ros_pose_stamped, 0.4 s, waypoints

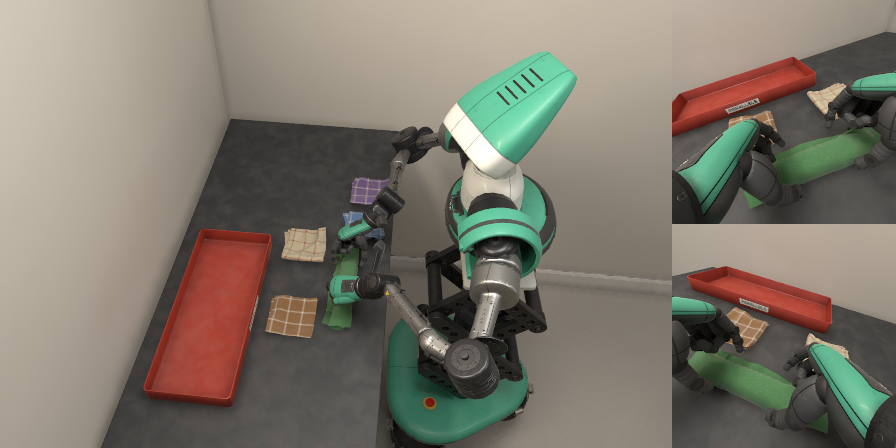R 385 38 911, 2 42 -91, 100 -4 0, 41, tips 15 8 124, 15 85 125, 6 43 74, -10 40 66, -21 39 60. L 390 140 911, -2 -40 -91, -100 5 0, 42, tips 15 -8 124, 15 -86 126, 6 -43 74, -10 -40 66, -21 -39 60. Base. Camera 341 1101 2229, 5 -67 -74, -100 -7 0
right_pose: {position: {x: 0.3850, y: 0.0376, z: 0.9106}, orientation: {x: -0.706, y: -0.675, z: -0.155, w: 0.148}}
right_gripper: {position: 0.0415}
right_thumb: {thumb_x: 0.0151, thumb_y: 0.0079, thumb_z: 0.1240}
right_index: {index_x: 0.0151, index_y: 0.0854, index_z: 0.1250}
right_middle: {middle_x: 0.0061, middle_y: 0.0434, middle_z: 0.0743}
right_ring: {ring_x: -0.0095, ring_y: 0.0400, ring_z: 0.0663}
right_little: {little_x: -0.0210, little_y: 0.0390, little_z: 0.0597}
left_pose: {position: {x: 0.3896, y: 0.1400, z: 0.9115}, orientation: {x: 0.675, y: -0.708, z: 0.143, w: 0.149}}
left_gripper: {position: 0.0416}
left_thumb: {thumb_x: 0.0149, thumb_y: -0.0078, thumb_z: 0.1245}
left_index: {index_x: 0.0151, index_y: -0.0855, index_z: 0.1257}
left_middle: {middle_x: 0.0063, middle_y: -0.0433, middle_z: 0.0741}
left_ring: {ring_x: -0.0103, ring_y: -0.0405, ring_z: 0.0660}
left_little: {little_x: -0.0211, little_y: -0.0387, little_z: 0.0599}
base: {forward: 0.0000, left: 0.0000, turn_left: 0.000}

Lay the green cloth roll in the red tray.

right_pose: {position: {x: 0.3833, y: 0.0374, z: 0.8648}, orientation: {x: -0.706, y: -0.675, z: -0.155, w: 0.148}}
right_gripper: {position: 0.0412}
right_thumb: {thumb_x: 0.0150, thumb_y: 0.0081, thumb_z: 0.1240}
right_index: {index_x: 0.0151, index_y: 0.0852, index_z: 0.1250}
right_middle: {middle_x: 0.0061, middle_y: 0.0433, middle_z: 0.0743}
right_ring: {ring_x: -0.0096, ring_y: 0.0397, ring_z: 0.0660}
right_little: {little_x: -0.0207, little_y: 0.0389, little_z: 0.0596}
left_pose: {position: {x: 0.3880, y: 0.1402, z: 0.8653}, orientation: {x: 0.675, y: -0.708, z: 0.143, w: 0.149}}
left_gripper: {position: 0.0417}
left_thumb: {thumb_x: 0.0148, thumb_y: -0.0077, thumb_z: 0.1244}
left_middle: {middle_x: 0.0063, middle_y: -0.0432, middle_z: 0.0741}
left_ring: {ring_x: -0.0103, ring_y: -0.0406, ring_z: 0.0657}
left_little: {little_x: -0.0208, little_y: -0.0392, little_z: 0.0596}
base: {forward: -0.0001, left: 0.0003, turn_left: 0.001}
